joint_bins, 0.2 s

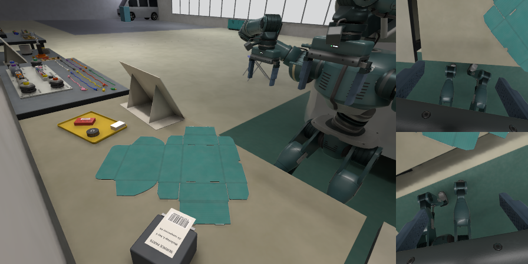R joints 130 54 -102 117 -60 98 -118, 356 -215 297, 0 0 -100, 0 -100 0, 110. L joints 134 13 -123 58 -44 98 -145, 529 130 381, 0 0 -100, 0 -100 0, 110. Torso joints 354. Base. Camera 1072 377 554, -49 -71 -51, -83 55 3

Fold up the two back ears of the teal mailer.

128 128 128 128 128 128 128 255 128 128 128 128 128 128 128 255 128 168 126 107
